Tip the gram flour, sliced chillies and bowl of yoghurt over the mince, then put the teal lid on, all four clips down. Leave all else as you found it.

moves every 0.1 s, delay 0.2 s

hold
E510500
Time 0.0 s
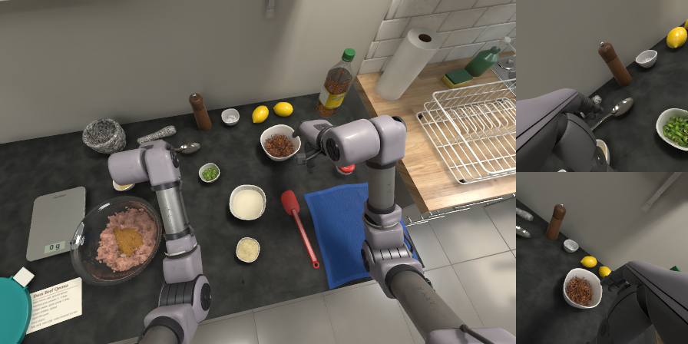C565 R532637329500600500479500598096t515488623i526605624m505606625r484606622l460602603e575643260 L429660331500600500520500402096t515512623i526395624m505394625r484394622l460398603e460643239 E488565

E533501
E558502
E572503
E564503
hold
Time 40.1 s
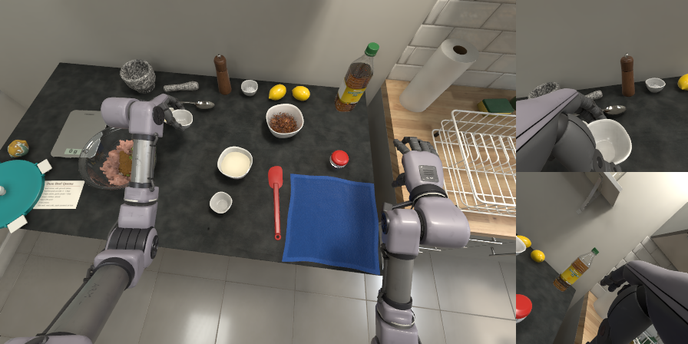C566 R597637315522584550505448585096t515488623i526605624m505606625r484606622l460602603e575652203 L442657369547588510521499402060t515492624i524415626m505419626r488457556l472460551e431638261 E507566

L526540510503499492500
L517535507502499496500
L510530504
L505523502
L502515501
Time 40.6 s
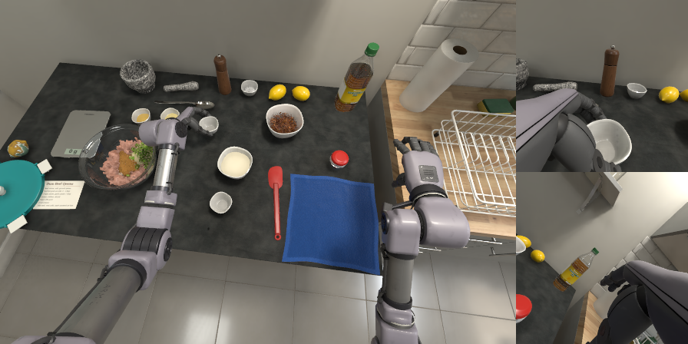C566 R597637315522584550505448585096t515488623i526605624m505606625r484606622l460602603e575652203 L456674374563576514522500402060t515492624i524415626m505419626r488457556l472460551e438638262 E507566

L500510500
L500506500
L500503500
hold
L499500500
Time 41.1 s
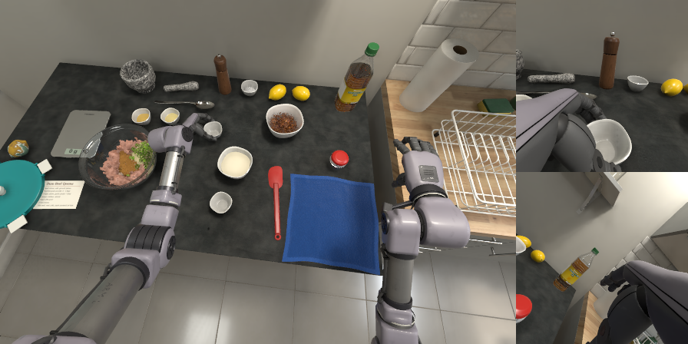C566 R597637315522584550505448585096t515488623i526605624m505606625r484606622l460602603e575652203 L457682374563576515522500403060t514492624i524415626m505419626r488457556l472460551e439638263 E507566

hold
Lt502486499i500506499m500508498
Lt501495500i500502500m500503500
L500499500t500501500i500499500m500499500
hold
Li500499500m500499500
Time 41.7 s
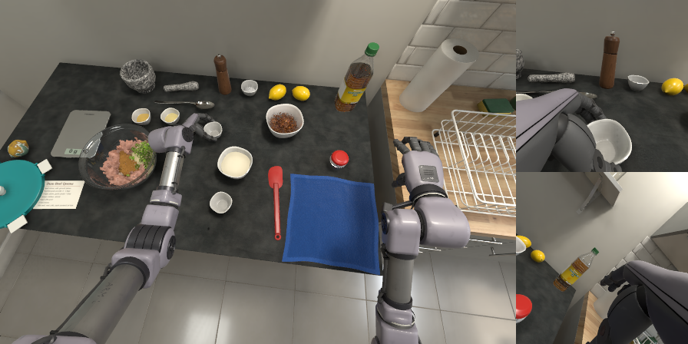C566 R597637315522584550505448585096t515488623i526605624m505606625r484606622l460602603e575652203 L457682375563576515523500403061t515493624i524415625m505418626r488457556l472460551e439638263 E507566

Lt500501500i500499500m500499500
Lt500503500i500497500m500497500
Lt500507500i501494500m500492500r500501503l500501502
Lt500509500i501491500m500488500r500501505l501502505
L500497500t500510500i501489500m500487499r500501505l501502506
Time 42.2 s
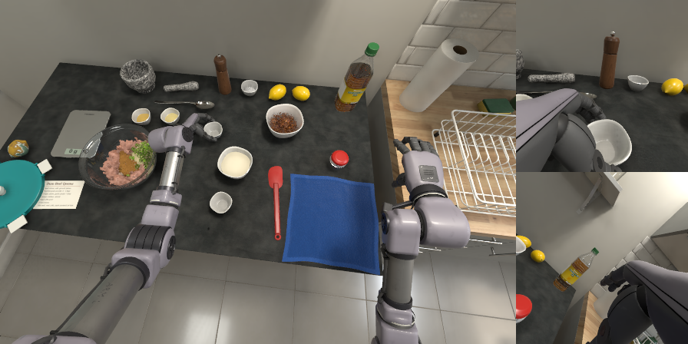C566 R597637315522584550505448585096t515488623i526605624m505606625r484606622l460602603e575652203 L457682375563576515523500403070t514497625i524410626m505413626r488457557l472460551e439638263 E507566

L500493500t501507500i501491500m500490499r500501505l500501505
L498484499500500501500i500496500r500501504l500500504
L495474498499501502500r500501504
L487464495499501503500
L478458492499502505500
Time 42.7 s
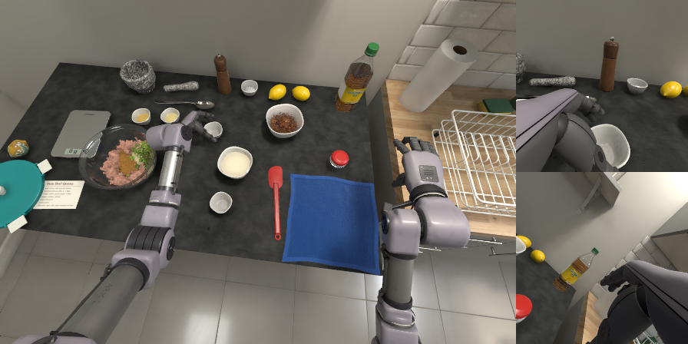C566 R597637315521584550505448585096t515488623i526605624m505606625r484606622l460602603e575652203 L457678374562577515523500403094t515508624i525399626m505399625r489459564l473462559e439638262 E507566

L466458486499502507500
L456461482499503509500
L449469479498503510500
L445473477498503510500
L442479476498503510500
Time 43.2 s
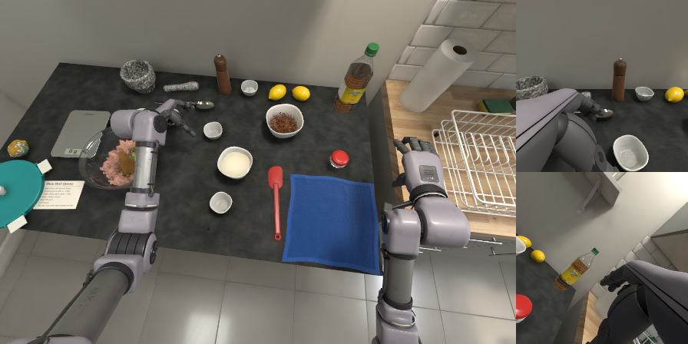C566 R597637315521584550505448585096t515488623i526605624m505606625r484606622l460602603e575652203 L441658368553584512519501402094t515508624i525399626m505399625r489460566l473462559e429639259 E507566

L442483476498504510500
L441487476498504510500
L441489476498503510500
L439493474498503511500
L440497474498503511500
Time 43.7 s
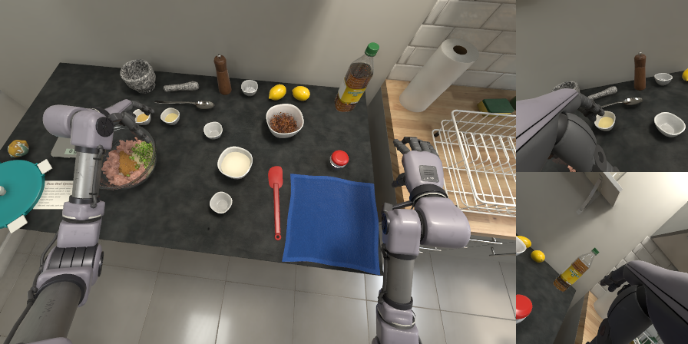C566 R597637316521584550505447585096t515488623i526605624m505606625r484606622l460602603e576652203 L410648355537593506513501401094t515508624i525399626m505399625r489460566l473462559e402633252 E507566

L448501478498503510500
L454504481498502509500
L469505487499502506500
L480505492500501504500
L491503497
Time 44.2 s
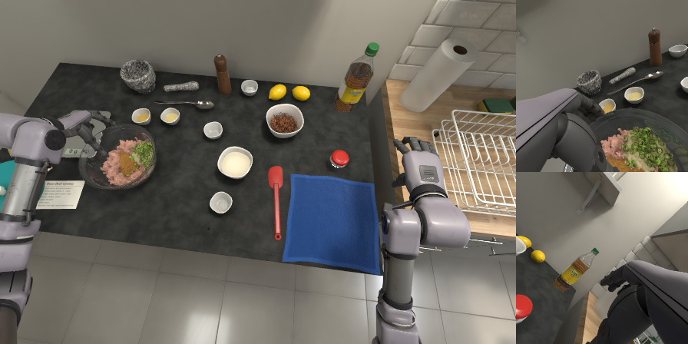C566 R597637316521584550505448585096t515488623i526605624m505606625r484606622l460602603e576652203 L382648343520598502509500400094t515508624i525399626m505399625r489460566l473462559e378619239 E507566

hold
hold
hold
B500503501
B498510502
L499499500 B496520504
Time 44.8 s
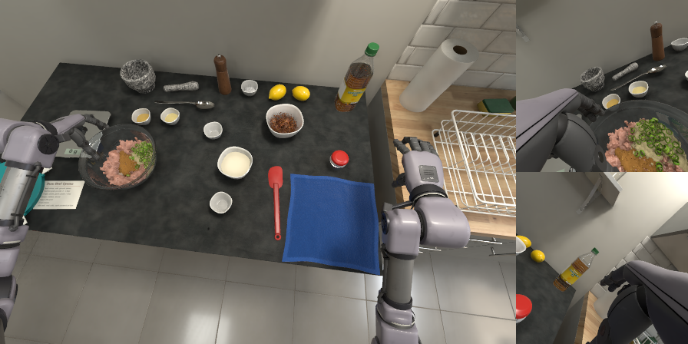C566 R597637315521584550505448585096t515488623i526605624m505606625r484606622l460602603e575652203 L378649342517598502508500400094t515508624i525399626m505399625r489460566l473462559e375616236 E507566

B494530507
B491540510
B489549512
B488556514
B486562515
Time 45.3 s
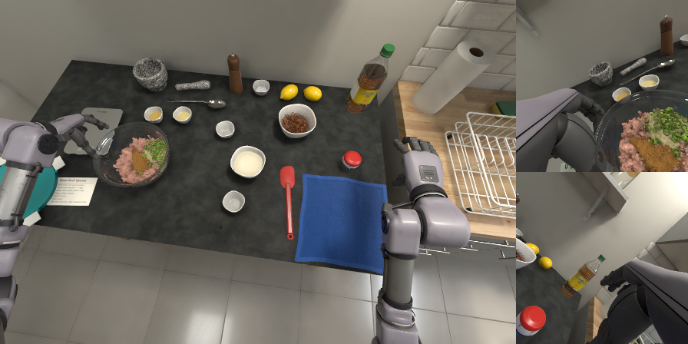C566 R592635316522584550505448585096t515488623i526605624m505606625r484606622l460602603e570650203 L373648343518598502508500400094t515508624i525399626m505399625r489460566l473462559e369614237 E507566

B485565516
B485567516
B485568517
B485568517
B486564516
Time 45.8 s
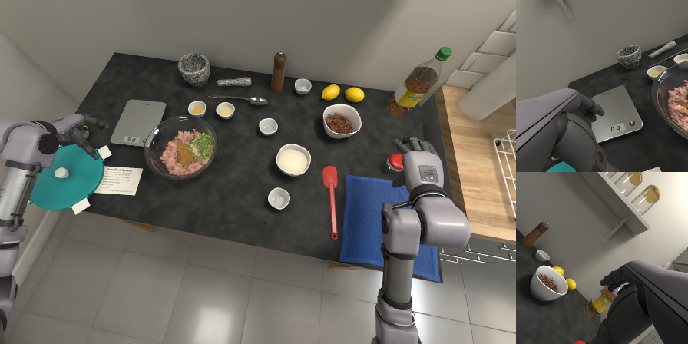C566 R594634318521584551504448585096t515488623i526605624m505606625r484606622l460602603e575649204 L375646340517598502510500400094t515508624i525399626m505399625r489460566l473462559e374613234 E507566

B487561515
B488554513
B489547511
B491539509
B494530508
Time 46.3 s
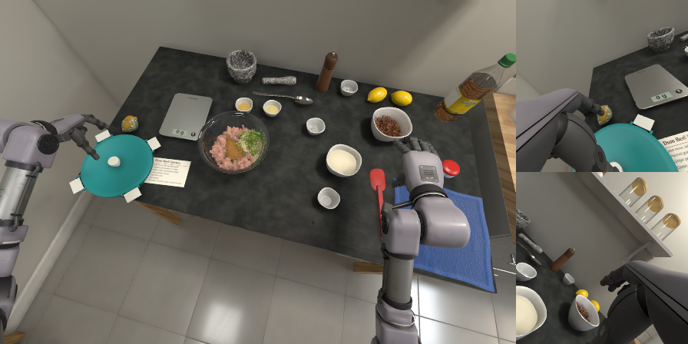C566 R589636316521584551504448585096t515488623i526605624m505606625r484606622l460602603e567651202 L370648339517598502509500400094t515508624i525399626m505399625r489460566l473462559e366615232 E507566

B496519505
B498510502
hold
hold
hold
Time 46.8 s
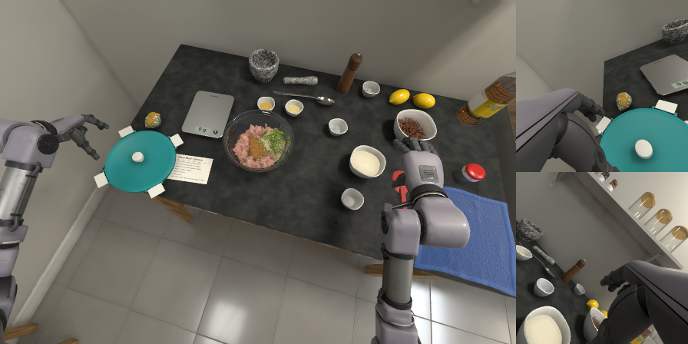C566 R594638317522584550505448585096t515488623i526605624m505606625r484606622l460602603e573653204 L375650343517598502508500400094t515508624i525399626m505399625r489460566l473462559e372617237 E507566

hold
hold
L505505501t500498500i500502500m500503500
L510512503t500494500i500505500m500507500
L517523504t500492500i499508500m500510500
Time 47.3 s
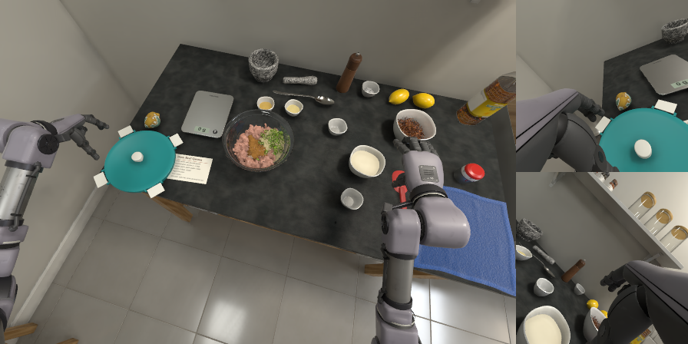C566 R594638317521584550505448585096t515488623i526605624m505606625r484606622l460602603e573653204 L376650343517598502508500400094t515508624i525399626m505399625r489460566l473462559e372617237 E507566

L521532505t500490499i499509499m500511500
L520536505t500490499i499510499m500505500
L516537504500501500500t500496500i500503500m500505500
L511536503t499496500i500503500m500504500
L508534502t500496500i500503500m500502500
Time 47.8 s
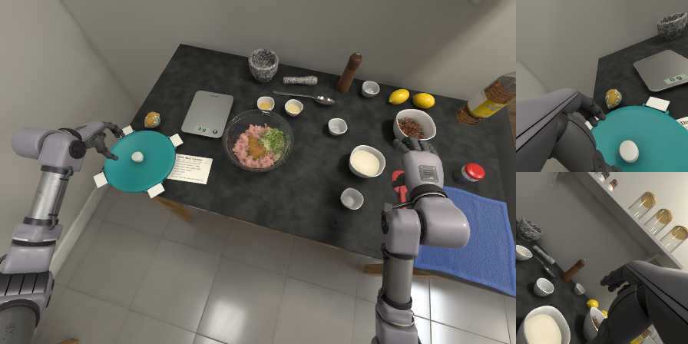C566 R595638317522584550505448585096t515488623i526605624m505606625r484606622l460602603e573653204 L385664345518598502508500400067t516494624i524413625m505411625r489460566l473462559e385630240 E507566

L506531502t500490500i500506500m500503500r500500498l500500498
L504526501t500499500i500501500m500501500r500501500l500501500
L502519501t500502500
L500511500r500500501l500500501
L500505500
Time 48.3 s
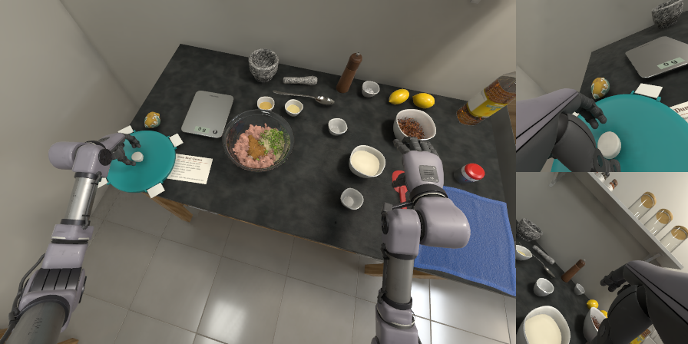C566 R595638317522584550505448585096t515488623i526605624m505606625r484606622l460602603e573653204 L388679346518598502507500400056t515487624i524417625m505416625r489460565l473462558e393635241 E507566

hold
hold
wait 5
Lt500496500i500504500m500503500
Lt500494500i499505500m500505500
Li500505500m500505500
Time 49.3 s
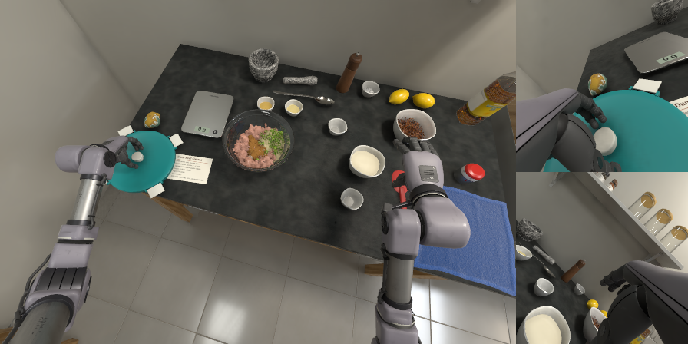C566 R595638317522584550505448585096t515488623i526605624m505606625r484606622l460602603e573653204 L388682346518598502507500400060t515491624i524415625m505416625r489460566l473462559e394636241 E507566

Lt500495500i500505500m500505500
Lt500496500i500505500m500505500
L501500500t500496500i500505500m500505500
Lt500496500i500505500m500505500
Li500505500m500505500
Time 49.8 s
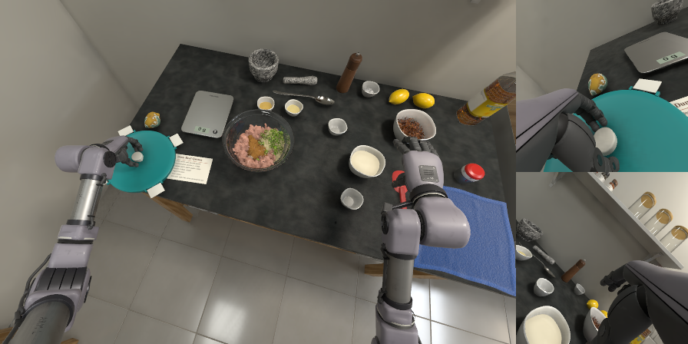C566 R595638317522584550505448585096t515488623i526605624m505606625r484606622l460602603e573653204 L388682346518598502507500400046t515484624i523423625m505423625r489460566l473462559e394636241 E507566

Lt500496500i500505500m500505500
Lt500496500i500505500m500499500
Lt500496500i500505500m500499500
Lt500501500i500501500m500501500
Lt500493499i500503499m500506499r500500499l500500499
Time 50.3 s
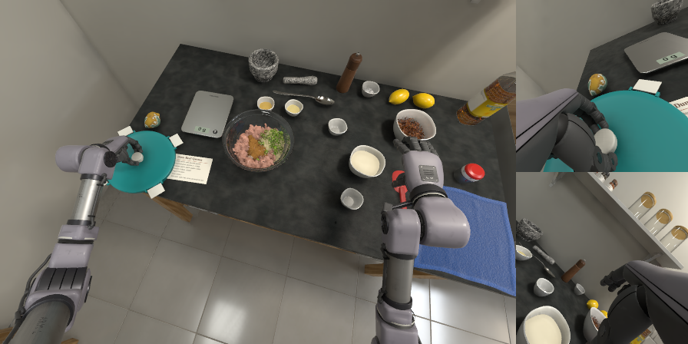C566 R595638317521584550505448585096t515488623i526605624m505606625r484606622l460602603e573653204 L389682346518598502507500400034t515479624i522431625m505429625r489460566l473462559e394637241 E507566

Lt501486497i500506498m500508498r500500497l500500497
L500498500t501482496i499508498m500508498
L500495500t501481495i499509498m500509497r500500497l500500498
L499489500r500500497l500500498
L499482500t502481495i499511498m500511497l500500498
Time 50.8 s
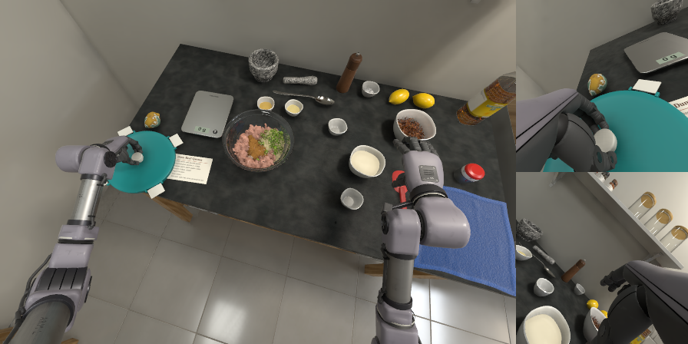C566 R595638317522584550505448585096t515488623i526605624m505606625r484606622l460602603e573653204 L389682346518598502507500400030t515476624i522432625m505430625r489460563l473462557e394636241 E507566

L499478501t503478494i499512497m500512496r500500497l500500498
L500477501t503475492i499513496m500513495l500499498
L500480501t503472491i499514496m500514495r500499497l500499498
L500485500l500499498
L500492500r500499498l500499498
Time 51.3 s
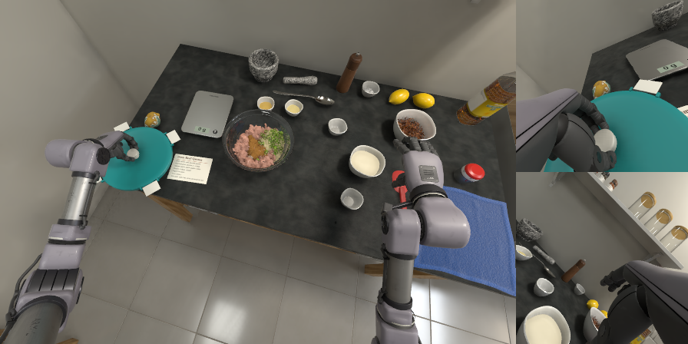C566 R595638317521584550505448585096t515488623i526605624m505606625r484606622l460602603e573653204 L389674346517598502507500400029t515476624i522433625m505431625r489460559l473462554e391634241 E507566

L500497500r500499499
hold
Lr500499499l500499499
hold
L501496500500501500500
L502492501500503500500
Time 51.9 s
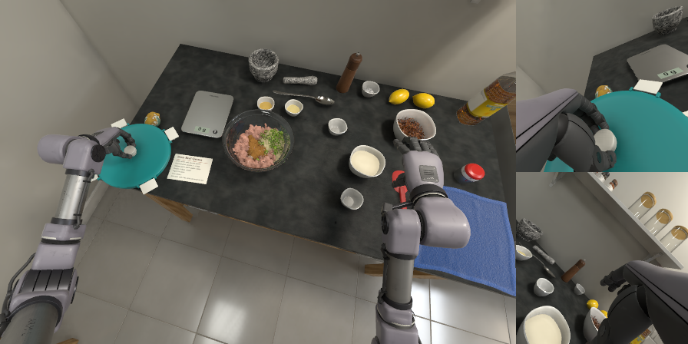C566 R595638317522584550505448585096t515488623i526605624m505606625r484606622l460602603e573653204 L389670346518598502507500400029t515476624i522433625m505431625r488458556l472460551e389633241 E507566

L505484501500508500500
L510477502500513500500
L514474502500517500500
L518474503500521500500
L520476503500523500500
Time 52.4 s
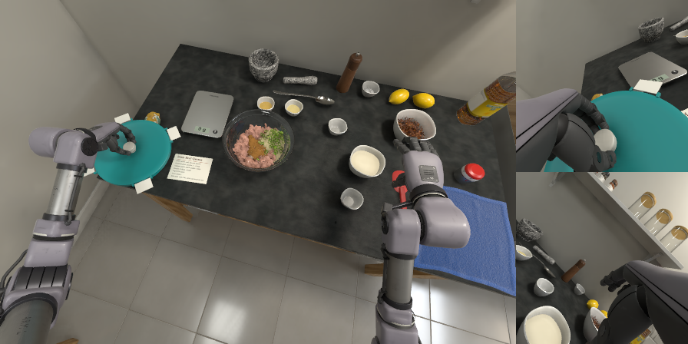C566 R595638317521584550505448585096t515488623i526605624m505606625r484606622l460602603e573653204 L392663347518598499494500400029t515476624i522433625m505431625r488457556l472460550e387631242 E507566

L520481503500523500500
L521485503499523500500
L521488503499523500500
L522489503500523499500
L522491503500523499500
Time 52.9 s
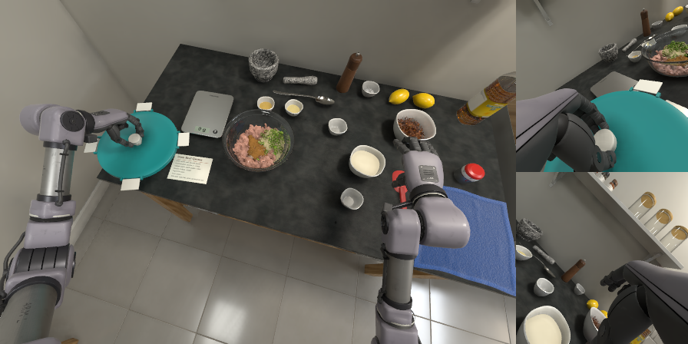C566 R595638317522584550505448585096t515488623i526605624m505606625r484606622l460602603e573653204 L402653348515599492454500411029t515476624i522433625m505431625r488457556l472460550e389627252 E507566

L523493502500523500500t504473491
L524494503500523500500
L524496503500523500500
L526497503500524500500
L528497503500523500500
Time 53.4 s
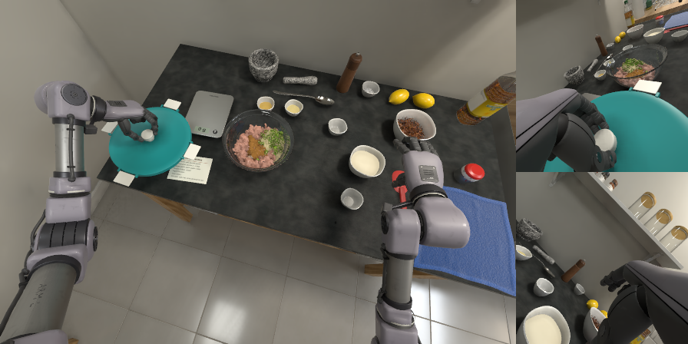C566 R595638317522584550505448585096t515488623i526605624m505606625r484606622l460602603e573653204 L414649349511599487422500437029t515476624i522433625m505431625r488457556l472460550e399625264 E507566

L530498503499523500500
L529499503499522500500
L528500503500519500500
L523500503500514500500
L516500502500509500500
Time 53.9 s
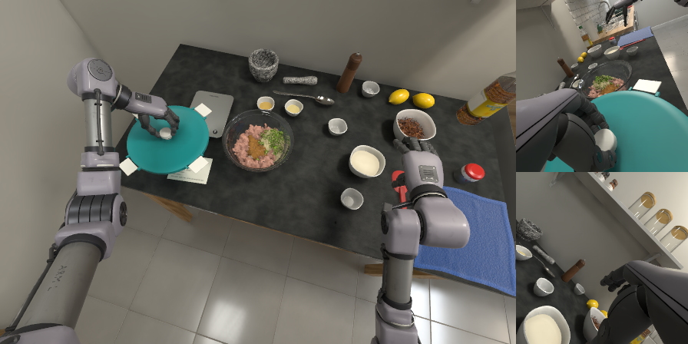C566 R595638317522584550505448585096t515488623i526605624m505606625r484606622l460602603e573653204 L428649350505598483403500474029t515476624i522433625m505431625r488457556l472460550e414620277 E507566

L508500501500505500500
hold
hold
hold
hold
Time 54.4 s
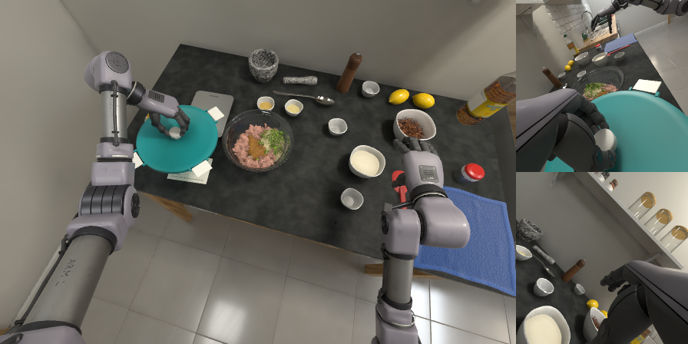C566 R595638317522584550505448585096t515488623i526605624m505606625r484606622l460602603e573653204 L434649350503598483401500486029t515476624i522433625m505431625r488457556l472460550e421617282 E507566

B498506504
B494517512
B490530521
L495499500500500501500 B486541529
L498499500 B483551535
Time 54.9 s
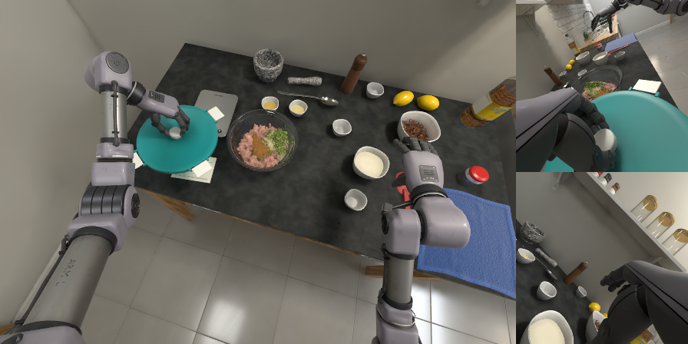C566 R593636316521584551504448585096t515488623i526605624m505606625r484606622l460602603e573651202 L432648348503598483401501485029t515476624i522433625m505431625r488457556l472460550e422616280 E507566

B480557539
B479561541
B478563543
B479560542
B480556539
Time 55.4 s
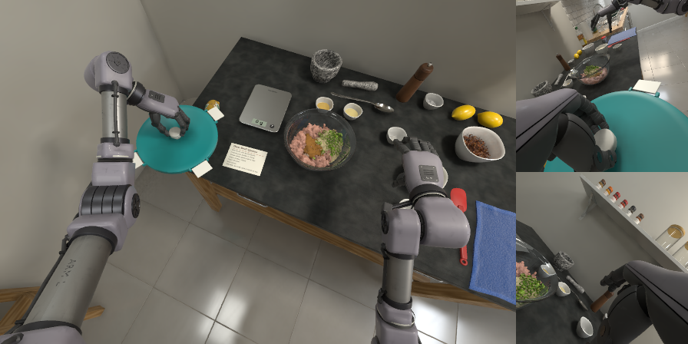C565 R587635321520584551503448585096t515488623i526605624m505606625r484606622l460602603e569650208 L425646350503598483401500483029t515476624i522433625m505431625r488457556l472460550e415615281 E507566

B482550535
B486540528
B490530521
B494517512
hold
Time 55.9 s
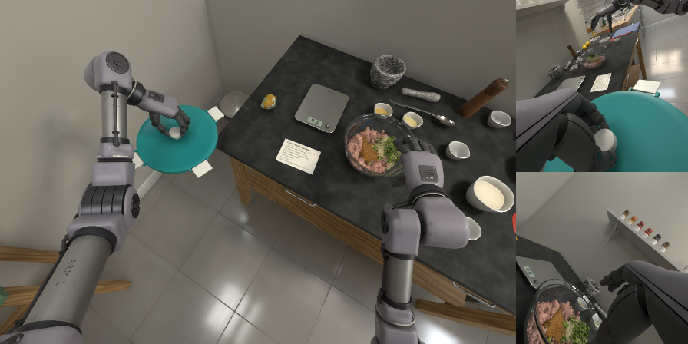C565 R590635321521584550504448585096t515488623i526605624m505606625r484606622l460602603e570649208 L428646352503598483401500484029t515476624i522433625m505431625r488457556l472460550e418614283 E507566

hold
hold
hold
hold
hold
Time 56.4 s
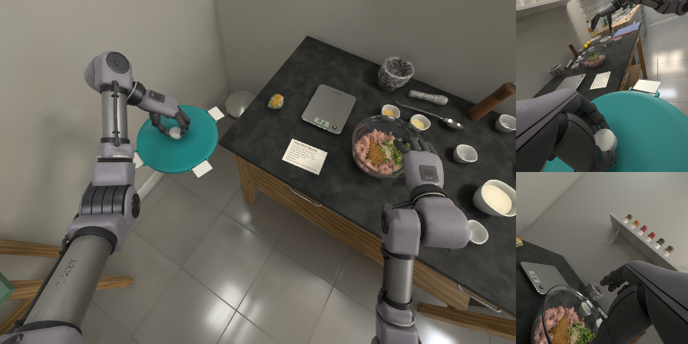C566 R595636315521584550505448585096t515488623i526605624m505606625r484606622l460602603e573650202 L434647348503598483401500485029t515476624i522433625m505431625r488457556l472460550e422615279 E507566

hold
Ri500501500
Rt500495498i501507497m500504498r500501499
Rt500485493i502516491m500512493r499508496l499504498
Rt500479487i503524483m500517489r499513492l497511492
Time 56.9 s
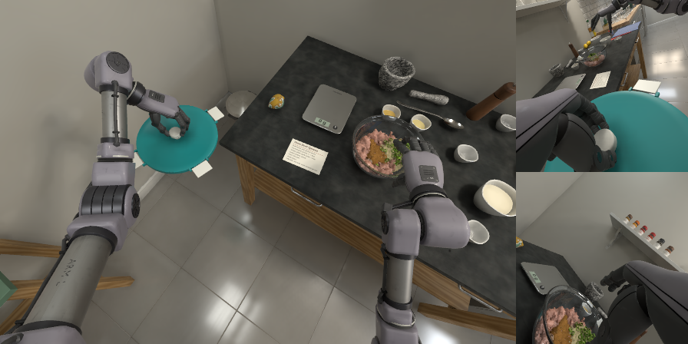C566 R595636315521584550505448585096t515488623i526606624m505606625r484606622l460602603e573650202 L434647348502598483401500485029t515476624i522433625m505431625r488457556l472460550e422615279 E507566

Rt500481487m500522483r498519486l496518484
Ri501511489m500515487r498518485l496519482
Rt500490492i501506493m500509492
Rt500497496m500503497r499507494
Ri500501498l499503495
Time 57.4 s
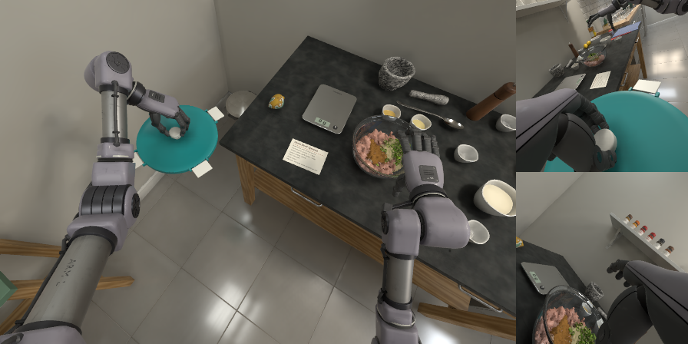C566 R595636315521584550505448585096t515464609i529630607m505631607r482629606l456620588e573650202 L434647348502598483401500485029t515476624i522433625m505431625r488457556l472460550e422615279 E507566

hold
R501500501500500501500
R505501503499501503500
R512501504497502507500
R523502506495504512500
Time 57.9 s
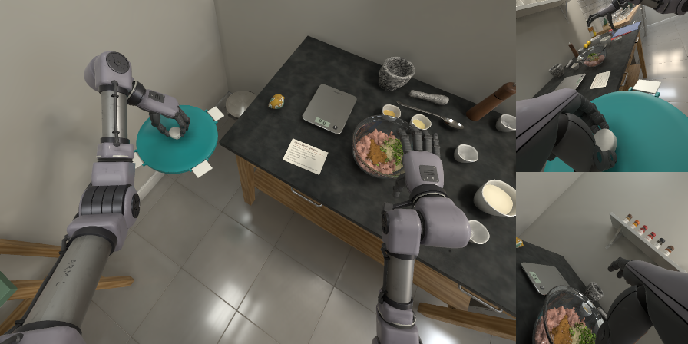C566 R595636316520584550505448585096t515462607i529632604m505633605r481633602l455623584e574650202 L434647348502598483401500485029t515476624i522433625m505431625r488457556l472460550e422615279 E507566

R535504506494507517500
R545507504493510519500
R552509499493513520500
R558511495494515520500
R559514491496516518500
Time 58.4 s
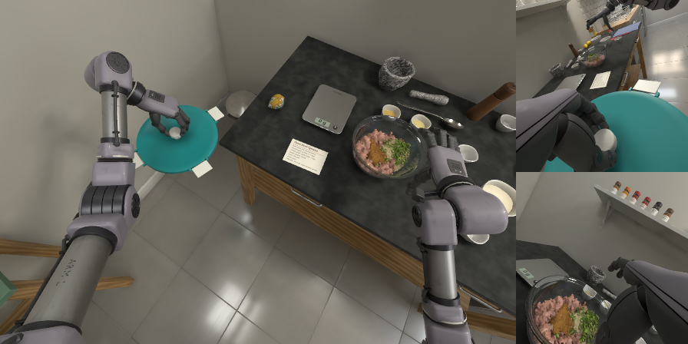C566 R613639317500592538532464587096t515462607i529632604m505633605r481633602l455623584e602637202 L434647348502598483401500485029t515476624i522433625m505431625r488457556l472460550e422615279 E507566

R558516488497517516500
R559518485498518515500
R557518484500518513500
R557518483501518511500
R556518482501518510500
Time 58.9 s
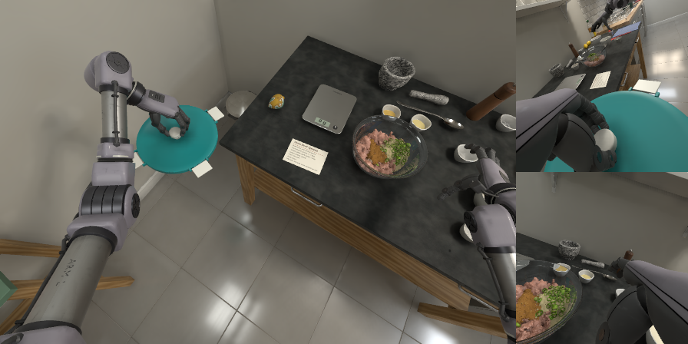C566 R644648311483592537565482574096t515462607i529632604m505633605r481633602l455623584e622617194 L434647348503598483401500485029t515476624i522433625m505431625r488457556l472460550e422615279 E507566

R557518481502518510500
R555517480503518509500
R556516478504518508500
R555514477504518507500
R553512478505518506500
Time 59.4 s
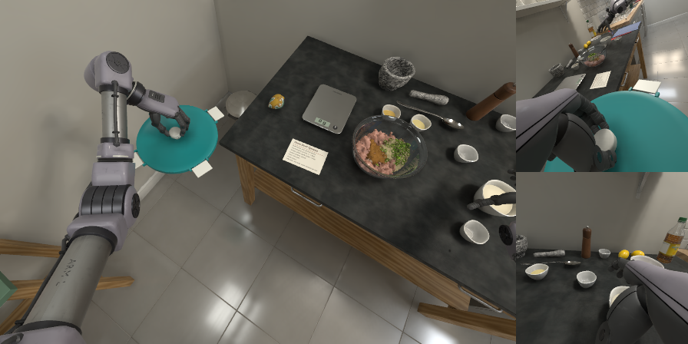C566 R673656301480586547588494548096t515462607i529632604m505633605r481633602l455623584e626610192 L434647348503598483401500485029t515476624i522433625m505431625r488457556l472460550e422615279 E507566

R548510479505516505500
R539508482505514504500
R526504488503509503500
R515502494502506501500
R506501498
